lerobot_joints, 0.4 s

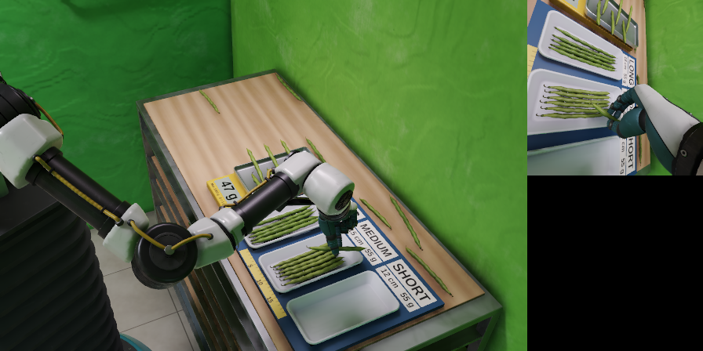R joints 12 57 82 64 -72 -47, 434 -571 87, -6 -29 -95, 81 55 -22, 7, tips 15 35 124, 24 56 126, 6 57 126, -10 40 63, -22 39 57. Torso joints 428. Base. Camera -281 -968 966, 59 49 -65, 64 -77 0
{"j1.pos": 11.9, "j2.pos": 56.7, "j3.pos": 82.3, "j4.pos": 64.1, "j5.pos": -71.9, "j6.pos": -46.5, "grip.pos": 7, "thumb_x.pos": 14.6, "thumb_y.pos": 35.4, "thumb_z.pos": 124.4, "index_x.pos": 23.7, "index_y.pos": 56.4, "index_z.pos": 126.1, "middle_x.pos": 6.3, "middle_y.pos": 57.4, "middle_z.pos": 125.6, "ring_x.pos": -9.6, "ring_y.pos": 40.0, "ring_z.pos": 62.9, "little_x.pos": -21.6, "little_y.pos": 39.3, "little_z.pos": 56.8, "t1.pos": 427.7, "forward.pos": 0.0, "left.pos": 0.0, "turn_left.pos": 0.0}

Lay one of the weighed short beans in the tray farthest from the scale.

{"j1.pos": 12.9, "j2.pos": 64.4, "j3.pos": 65.0, "j4.pos": 80.7, "j5.pos": -80.1, "j6.pos": -85.2, "grip.pos": 0, "thumb_x.pos": 15.1, "thumb_y.pos": 39.7, "thumb_z.pos": 123.2, "index_x.pos": 23.7, "index_y.pos": 54.3, "index_z.pos": 125.6, "middle_x.pos": 6.2, "middle_y.pos": 55.4, "middle_z.pos": 124.8, "ring_x.pos": -9.7, "ring_y.pos": 40.1, "ring_z.pos": 63.4, "little_x.pos": -21.4, "little_y.pos": 39.2, "little_z.pos": 57.1, "t1.pos": 427.7, "forward.pos": 0.0, "left.pos": -0.1, "turn_left.pos": 0.0}
